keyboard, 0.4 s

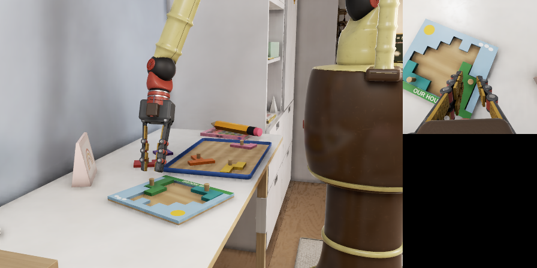R -140 324 1087, -9 92 -37, -97 0 23, 30. Camera 400, 0 22 98, 100 1 0

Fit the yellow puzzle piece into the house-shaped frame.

> d68 r14 w55 q7
